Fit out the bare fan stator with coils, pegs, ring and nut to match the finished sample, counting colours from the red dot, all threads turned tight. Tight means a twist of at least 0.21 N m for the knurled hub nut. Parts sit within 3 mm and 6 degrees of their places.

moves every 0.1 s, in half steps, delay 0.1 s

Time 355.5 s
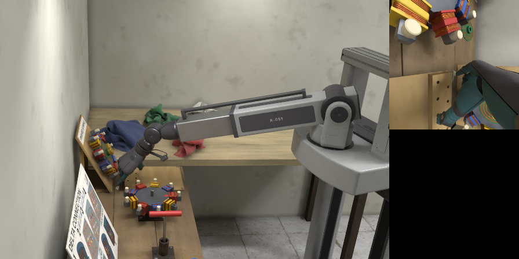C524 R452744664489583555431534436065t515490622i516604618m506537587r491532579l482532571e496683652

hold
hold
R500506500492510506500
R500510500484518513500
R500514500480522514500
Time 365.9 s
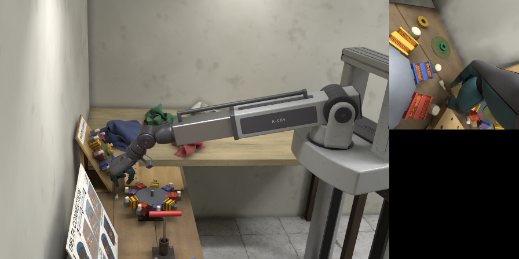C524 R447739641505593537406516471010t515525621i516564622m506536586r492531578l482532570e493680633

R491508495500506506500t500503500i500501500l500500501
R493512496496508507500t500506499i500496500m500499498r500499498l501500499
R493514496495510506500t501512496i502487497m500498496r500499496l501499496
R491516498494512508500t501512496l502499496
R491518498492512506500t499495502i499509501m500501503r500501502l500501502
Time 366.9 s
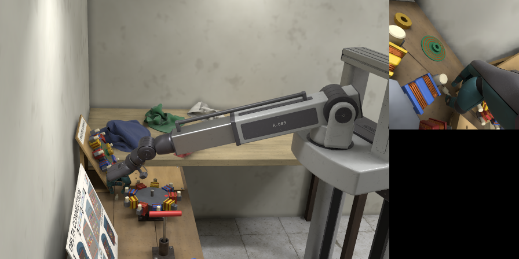C524 R443749639500597525401502490010t515527622i515568623m507536587r492532578l482532570e493690632

hold
hold
hold
R500506503t500502500
R500514503i500498500
R502516501
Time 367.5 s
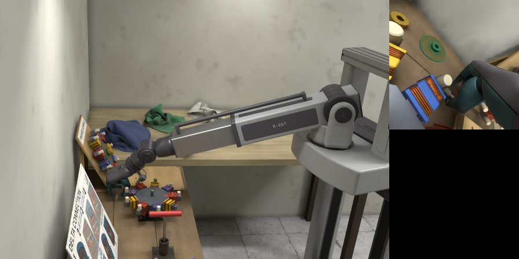C524 R443750639499597524400501491009t515528622i515568623m507536587r492532578l482532570e493692632

R500512500i500499500
R498508499t500506499i500498500m500500499r500499498
Rt500501500i500501500m499500500r500500499
Rt500502500i500501500
Rt500497500i499500500
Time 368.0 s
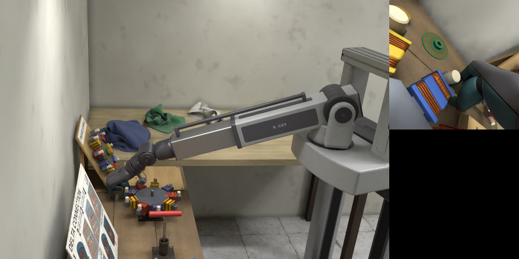C524 R443753639499597524400501491005t515531622i515566623m506536587r492532578l482532570e493694632

Ri500499500
Rt500498500i500499500
Rt500501500
Rt500504500i500497499
Rt500504500i501495499
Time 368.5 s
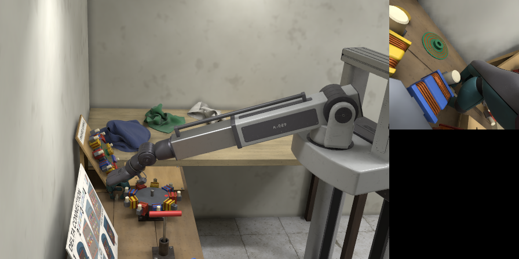C524 R443753639499597524400501491005t515530622i515565623m506536587r492532578l482532570e493694632

Rt500504500i500497499
Rt500504500i500502500
Ri499504501
Rt500503500
Rt500503500
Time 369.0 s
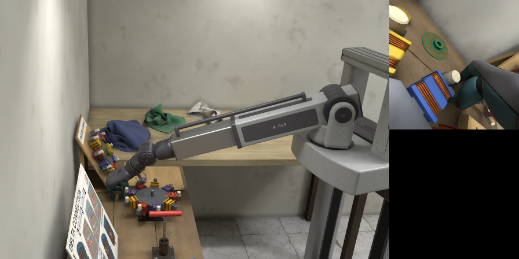C524 R443753639499597524400501491000t515536622i515566623m506536587r492532578l482532570e493694632

Rt500504501i501497500
Rt500503500i501495499
Rt500504500
R499502502t500501499i500501500
Rt500505498i500498500m501499498r500499498l500500499
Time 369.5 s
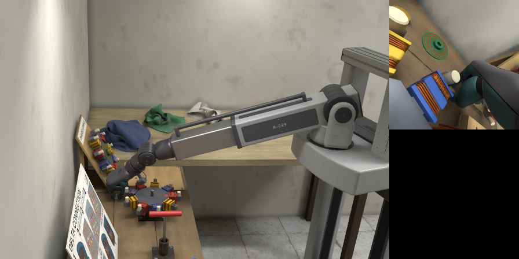C524 R443753639499597524400501491000t515538622i516563622m506536587r492532578l482532570e493694632

Ri500496500m501498496r500499496l501500497
Rm501498496l501499496
Rm500498496r500499496l502499496
Rt501505498i501495499m500498496r500499496l501499496
Rt500505498m500498496r500499496
Rm500498496r500499496
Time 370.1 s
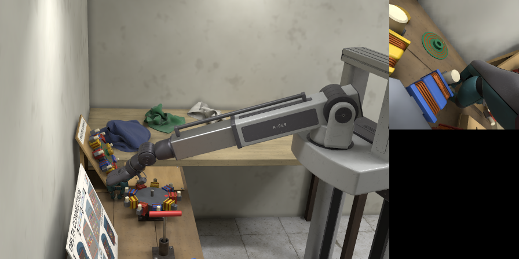C524 R443753639499597524400501491000t515539622i516563622m506535583r492530573l483531564e493694632

hold
Ri500496499m500499496r500500497l501501499
hold
hold
R500498500
R500496500
